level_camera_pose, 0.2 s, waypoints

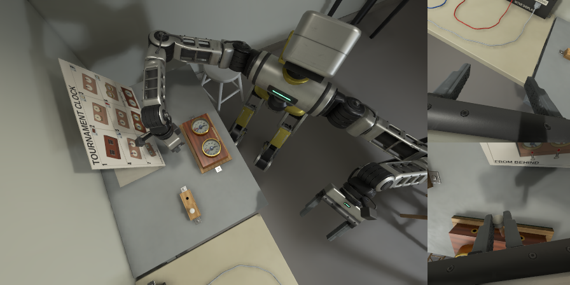R -134 704 230, 15 98 -12, -65 19 73, 16. L 327 623 -40, -56 58 -60, -73 1 68, 87. Base. Camera 1578, 2 94 34, 100 -2 0
R466676307515598488435519573016 L582656240444558440427501568087 B500500500

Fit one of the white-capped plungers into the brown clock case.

R464679315523597503445510583010 L582656240444558441428500569087
